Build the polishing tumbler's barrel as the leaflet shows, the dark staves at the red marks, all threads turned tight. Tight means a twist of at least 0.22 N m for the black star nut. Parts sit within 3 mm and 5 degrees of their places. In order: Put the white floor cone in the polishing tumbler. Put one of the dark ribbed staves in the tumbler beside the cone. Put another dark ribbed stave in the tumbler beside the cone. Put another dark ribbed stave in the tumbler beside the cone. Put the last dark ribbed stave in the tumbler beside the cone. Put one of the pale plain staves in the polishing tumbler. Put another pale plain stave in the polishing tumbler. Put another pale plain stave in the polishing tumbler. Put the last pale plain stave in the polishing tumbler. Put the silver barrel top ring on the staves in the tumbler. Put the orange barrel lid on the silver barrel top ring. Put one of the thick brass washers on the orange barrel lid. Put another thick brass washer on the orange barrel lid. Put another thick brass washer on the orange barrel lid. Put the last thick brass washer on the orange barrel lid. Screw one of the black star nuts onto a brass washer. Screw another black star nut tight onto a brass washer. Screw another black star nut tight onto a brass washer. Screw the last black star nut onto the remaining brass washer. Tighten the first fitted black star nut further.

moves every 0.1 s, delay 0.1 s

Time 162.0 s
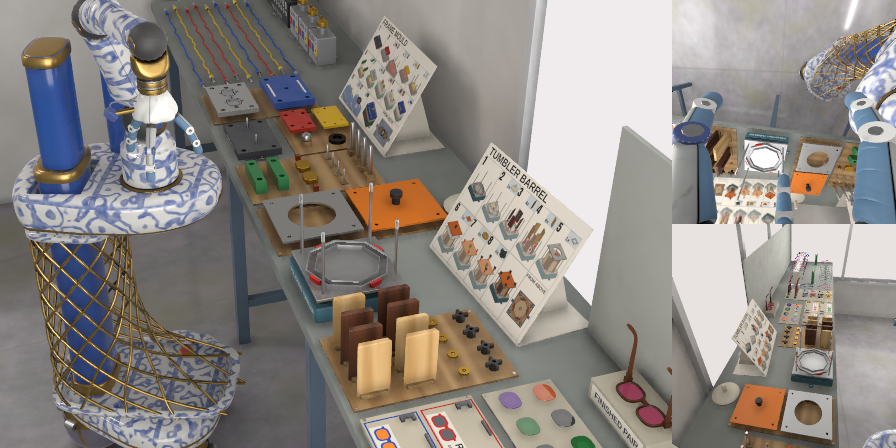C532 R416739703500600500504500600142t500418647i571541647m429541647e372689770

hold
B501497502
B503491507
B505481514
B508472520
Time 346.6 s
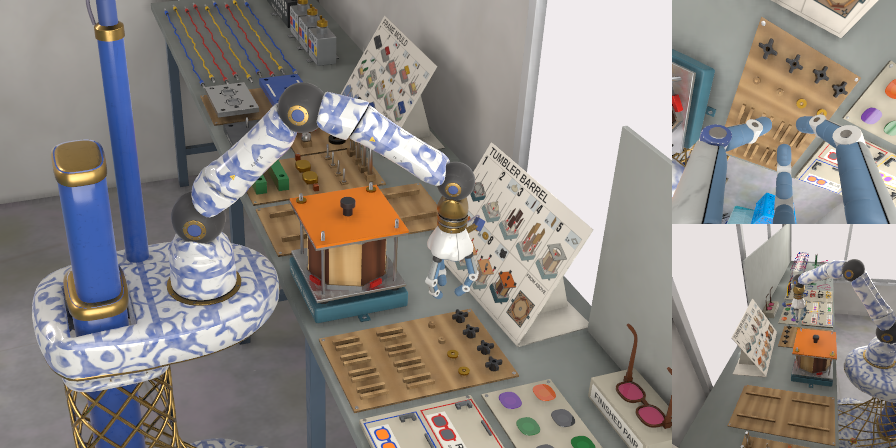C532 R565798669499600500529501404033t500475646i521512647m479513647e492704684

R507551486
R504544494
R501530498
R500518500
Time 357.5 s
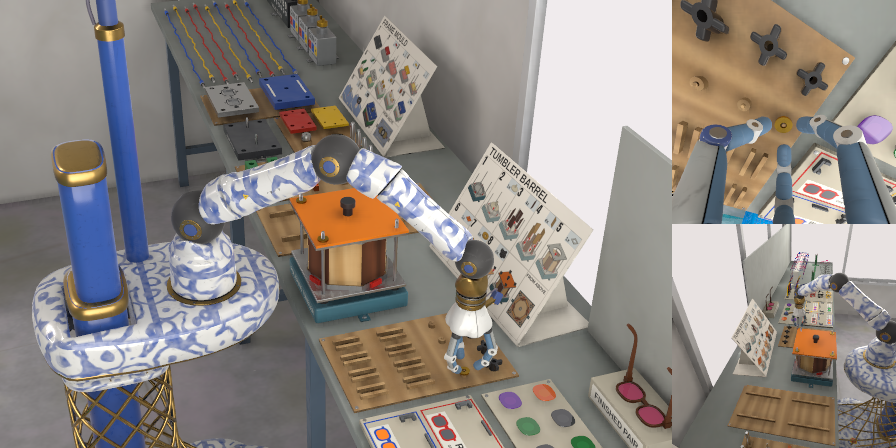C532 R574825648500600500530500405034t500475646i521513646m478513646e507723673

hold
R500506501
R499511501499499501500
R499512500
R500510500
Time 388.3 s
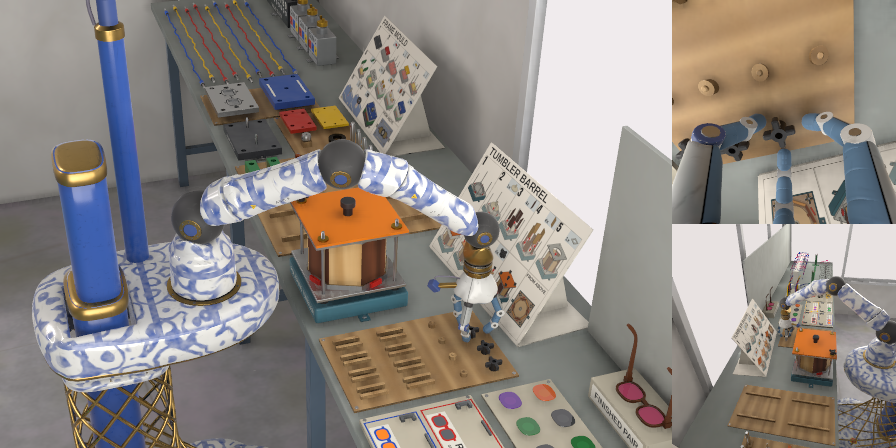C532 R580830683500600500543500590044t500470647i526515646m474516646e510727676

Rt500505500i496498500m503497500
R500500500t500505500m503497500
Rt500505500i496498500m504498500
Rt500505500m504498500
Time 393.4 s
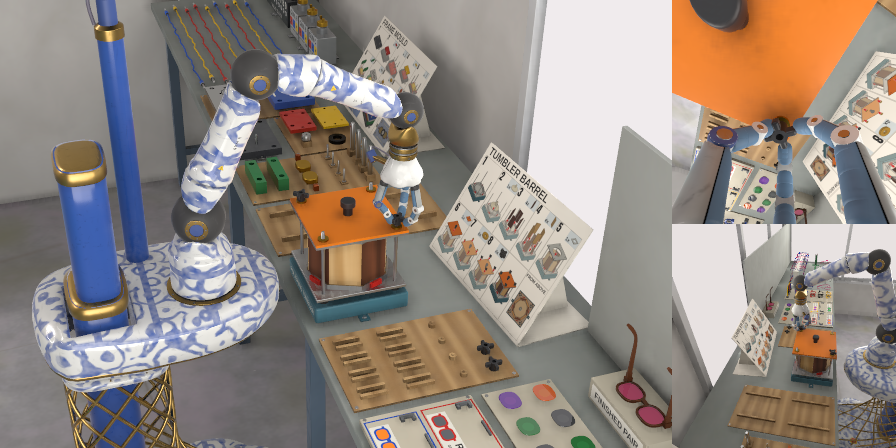C532 R540779712498600497597502522024t500481646i519510645m483511645e468688692

hold
R500502500500502500500
hold
hold
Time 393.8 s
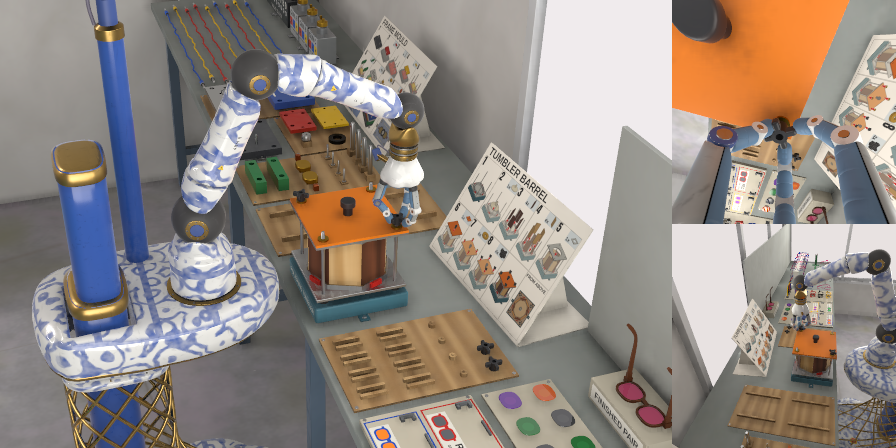C532 R540779712498600498599502511024t500481646i518510645m483511645e468688692

hold
Rt500511495i487492494m512490493
R501501501501500500500t500499500i499500500m501500500
R502501501501499499500i501500500m499500500
R502500501t500499500i501501500m499501500
R503500501501499499500t500499500i502501500m499501500
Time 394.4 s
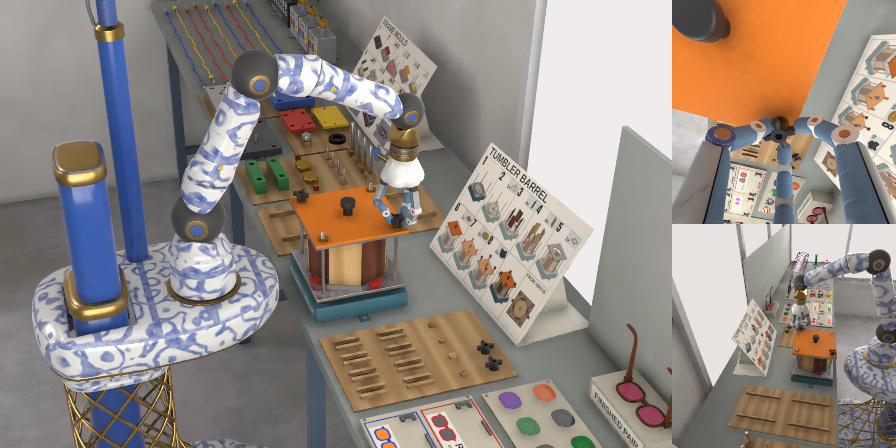C532 R540779712499600499599502512028t500478647i520510646m481511646e468688692

R504499501501498499500t500499500i502502500m498502500
R503499501501498499500t500491499i508505500m492504500
R503499501t500490499i508505501
R502499504501499500500t500490499i506504501m493503501
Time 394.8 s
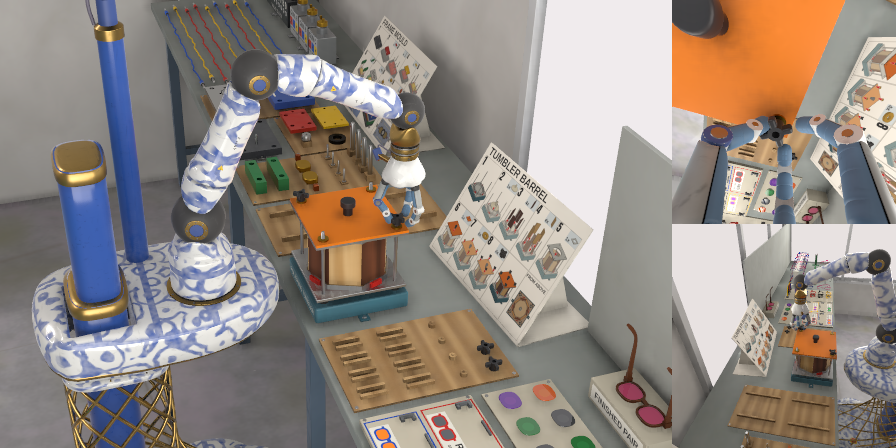C532 R541779713500600500599500514040t500471647i524513646m477514646e468688692

R501500507t500496500
R503500510500499500500t500501500
R507500511
R512500510500499499500t500503500e512505499
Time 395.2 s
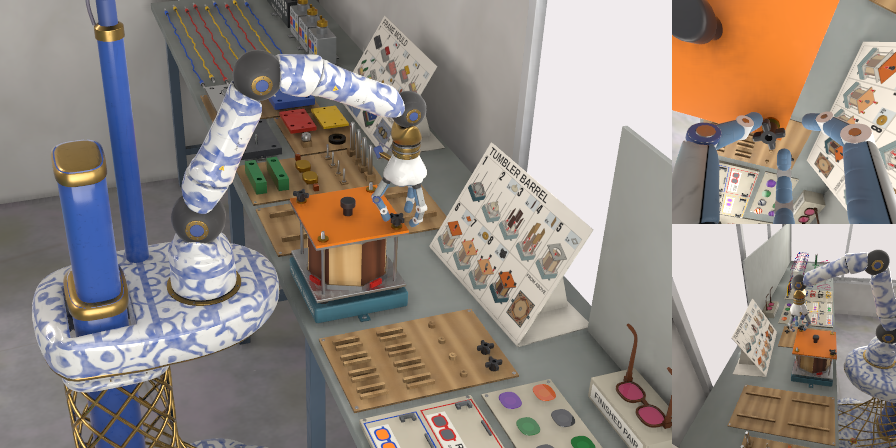C532 R542778715500600500599500516051t500464647i528516646m472516647e469689693

R515500507500498499500t500503500
R516500500t500504500
R515501495500499500500t500505499
R512500489500498500500t500506499
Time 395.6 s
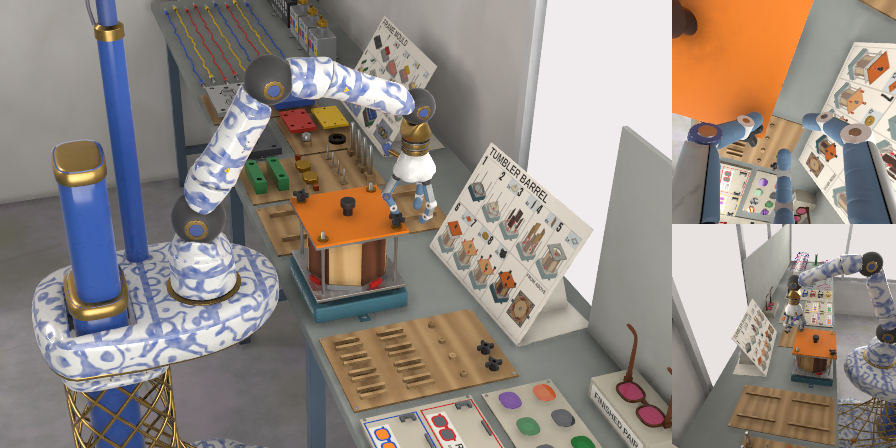C532 R548779718500600500598500517051t500464647i528516646m472516647e475691693

R507500485
R500500482500499500500
R494500483500498500500
R489500487t500498500
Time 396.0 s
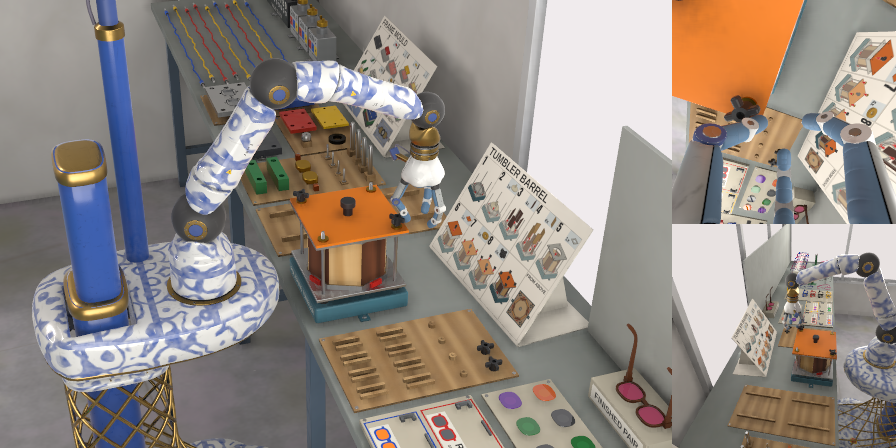C532 R551779713500600500598500519046t500471646i528516646m472516647e477692691

R485500492500499500500t500496501
R483500500500498500500t500495501
R484501506t500494501
R487500511500499500500t500494501
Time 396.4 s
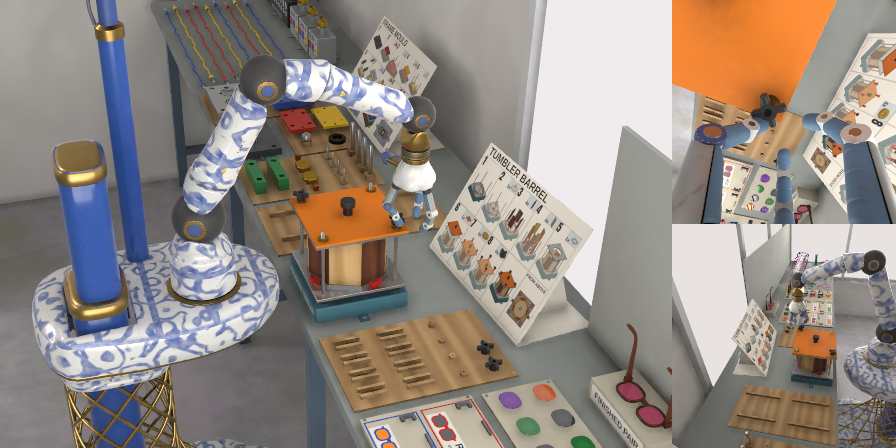C532 R546779709500600500598500522046t500472646i528516646m472516647e471690690

R492500515500499500500t500494501
R498500517500498500500
R504500517
R510500514500499500500
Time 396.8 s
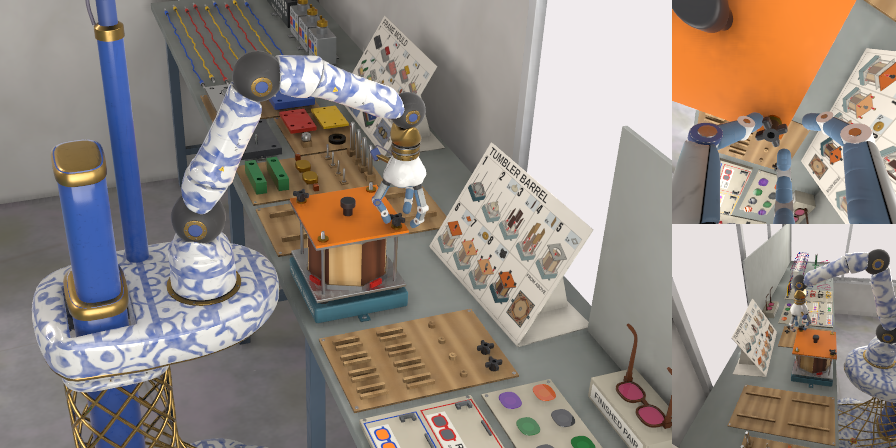C532 R542779715500600500597500524051t500464647i528516646m472516647e469689691

R514500509500499500500t500502500
R516500502500499500500
R516500497t500505500
R513500491500499500500t500506499
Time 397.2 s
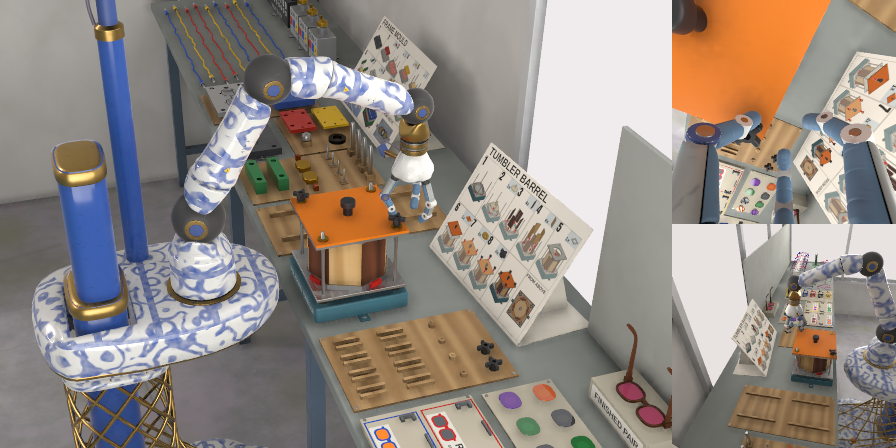C532 R547779719500600500597500526053t500462647i528516646m472516647e474691693

R510501485500498500500t500507499
R504501481500498499500t500505499
R496500482500498499500
R489500486
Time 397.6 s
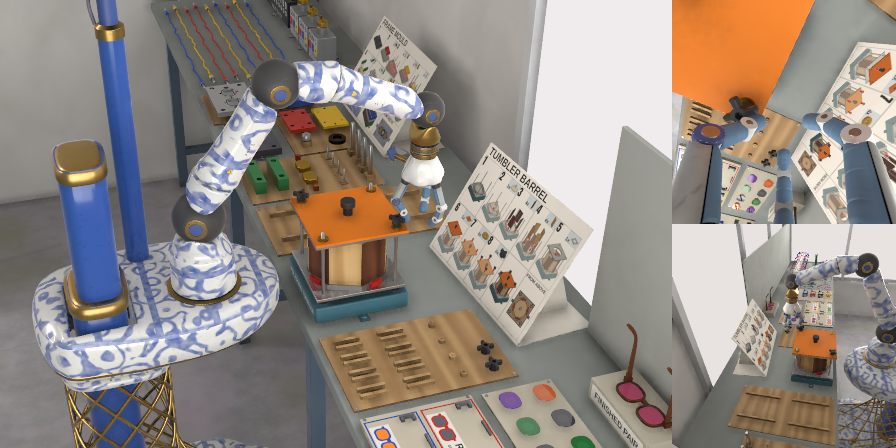C532 R551779714500600500596500528047t500470646i528516646m472516647e477693691

R486500490500498500500t500497501
R484500497t500495501
R483500503500499500500t500494501
R486500509500499500500t500493501
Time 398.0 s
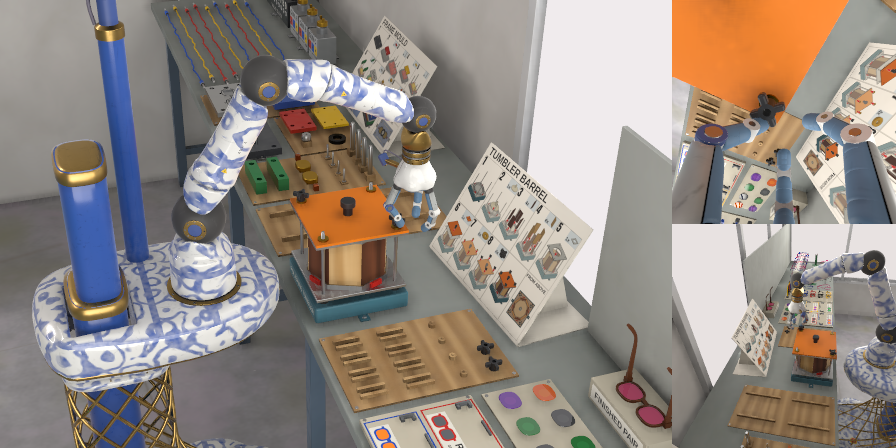C532 R546779710500600500595500530046t500472646i528516646m472516647e472690690

R490500514500498500500t500494501
R496500517t500495501
R502500517500499500500
R508500515500499500500
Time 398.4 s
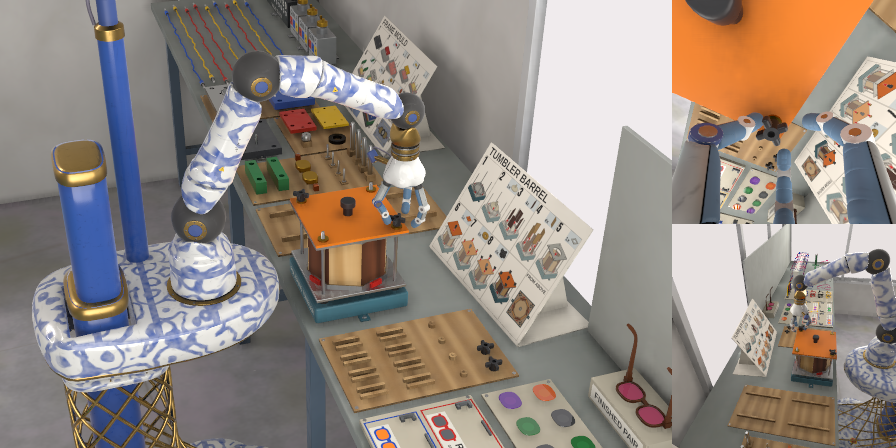C532 R542779715501600500595499532051t500464647i528516646m472516647e469689691

R513500511500499500500t500502500
R515501504500499500500
R516500498500499500500t500505499
R514500492500499500500t500506499
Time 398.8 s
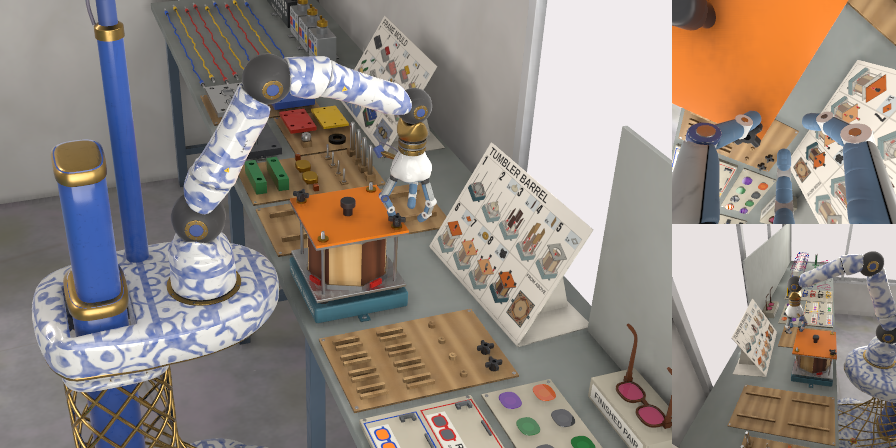C532 R546779720500600500594500534053t500462648i528516646m472516647e474691693

R511500487500498500500t500507499
R506500482t500505499
R499500481500498499500
R492501485
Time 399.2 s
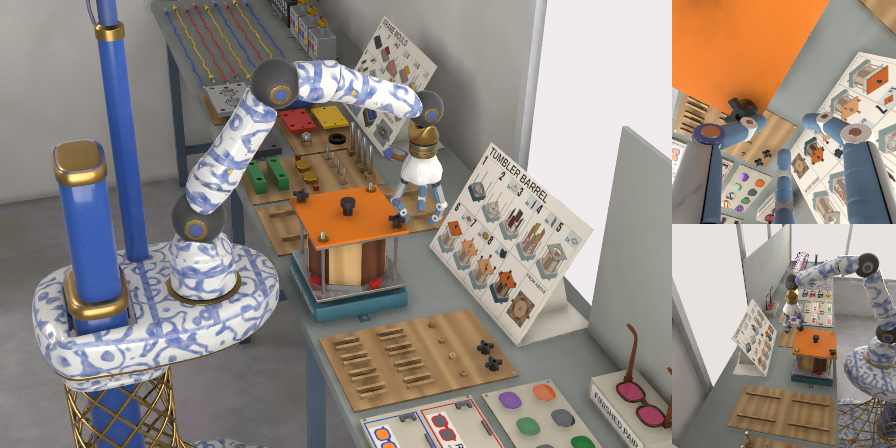C532 R551779716500600500593500536047t500470646i528516646m472516647e477693692

R487500489500498500500t500497501
R484500494t500495501
R483500500500499500500t500494501
R485500508500499500500t500493501
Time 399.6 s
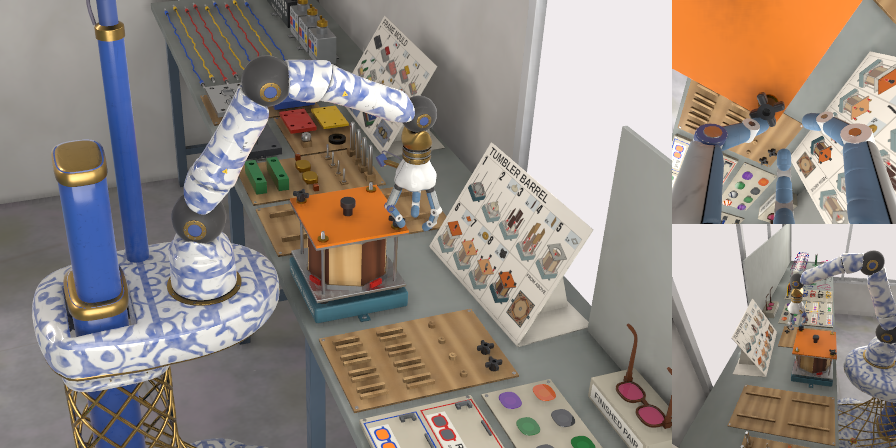C532 R546779711500600500593500538046t500472645i528516646m472516647e472690690

R488500513500498500500t500494501
R494500516
R499500516500499500500
R501500510t500500501
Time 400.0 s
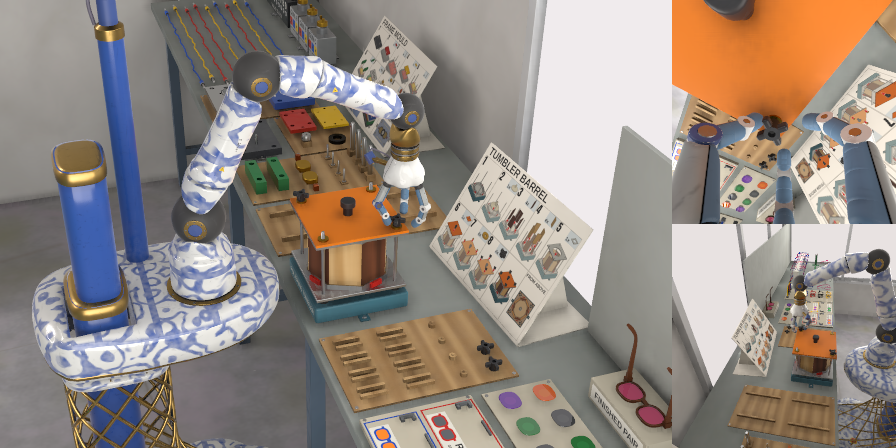C532 R541779715501600500592500540051t500465647i528516646m472516647e469688691

R501500504
R500500501t500503500
Rt500504499
R501500501t500504499
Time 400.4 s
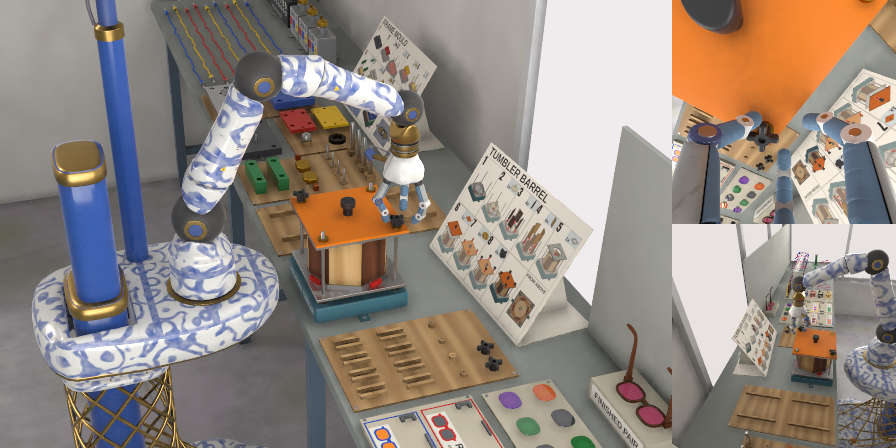C532 R541779718500600500591500541052t500463648i528516646m472516647e469689692

R506500505t500505499
R511500509500499500500t500505499
R515500506500498500500
R517500501t500505499
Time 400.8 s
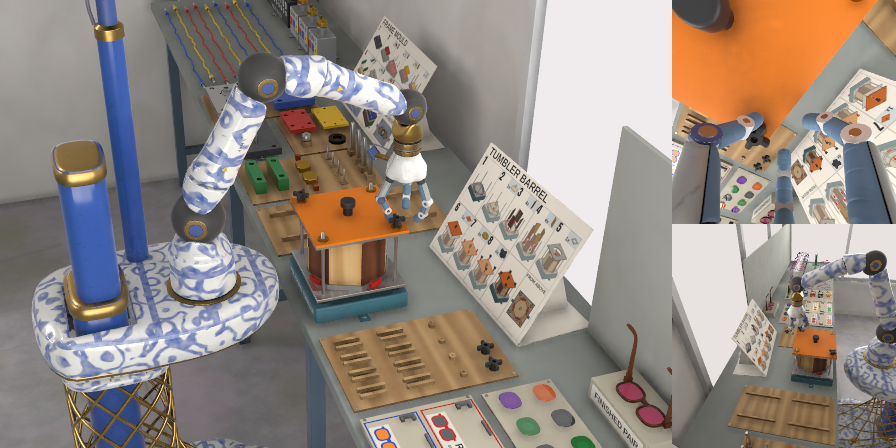C532 R543779720500600500591500541051t500465647i528516646m472516647e472690692

R515500494500499500500t500506499
R512500489500498500500
R506500485t500504499
R501500483500499500500
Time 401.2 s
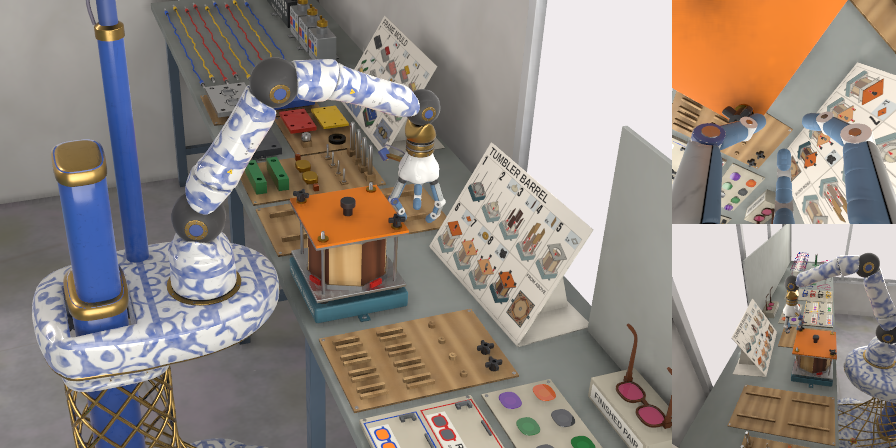C532 R550779719500600500590500543048t500469647i528516646m472516647e477693692

R494501484500498500500t500499500
R489500487t500497500
R485500493500498500500t500495501
R484500498t500494501
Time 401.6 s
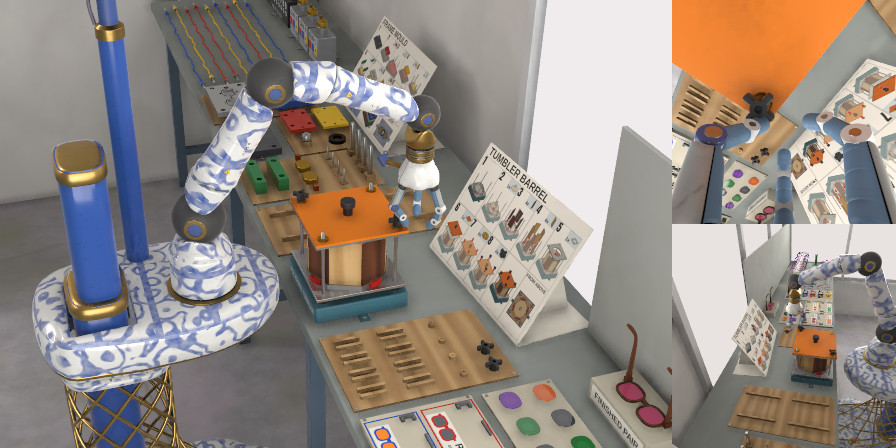C532 R548780712500600500589500545045t500473645i528516646m472516647e474691690

R485501503500499500500t500493502
R488500507t500496501i498499500m503498500
R493500505t500498501i496498500m505497500
R496500501
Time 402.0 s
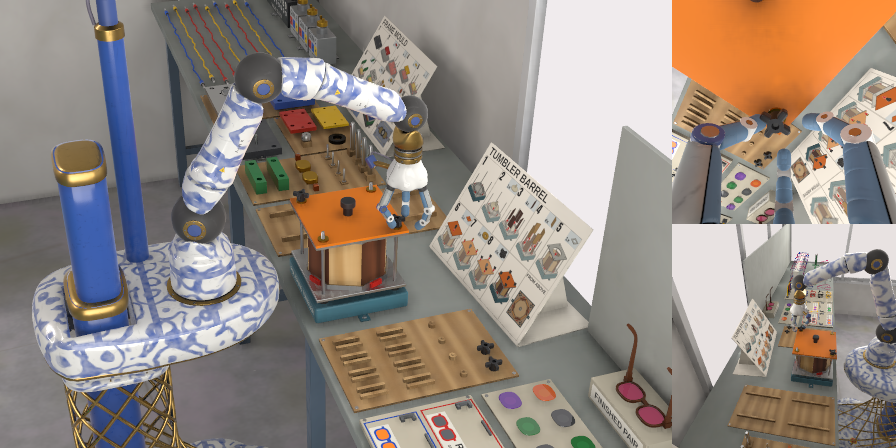C532 R542780712500600500588500547048t500468646i528516646m472516647e469689690

R498499499i496498500m505497500
R498499499i496498500m505497500
R498500498i496498500m505497500
R498500498i496498500m505497500
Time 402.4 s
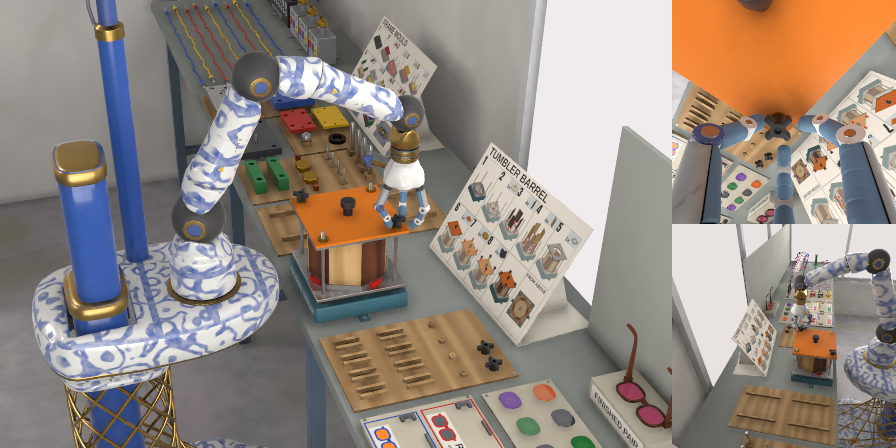C532 R541780712500600500588500547040t500468647i523513646m478513647e468688690

R498500498i496498500m505497500
Ri496498500m505497500
R499500498i496498500m505497500
R499499498500503500500i496498500m505497500
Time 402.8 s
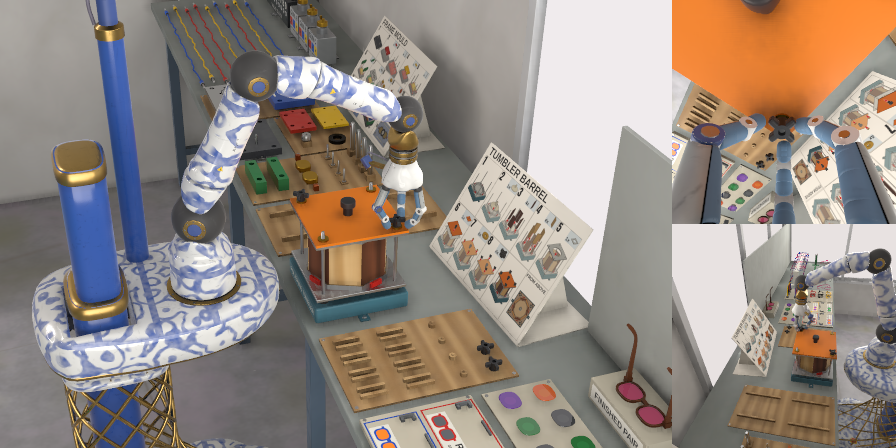C532 R540780712500600500588500547032t500468647i519511646m484509647e468688690

R499499498500518500500i496497500m505497500
R498500498500534500500i496497500m505497500
R498500499500542500500i500499500m505497500
R497500498500543500500t500501500i498499499m502499499
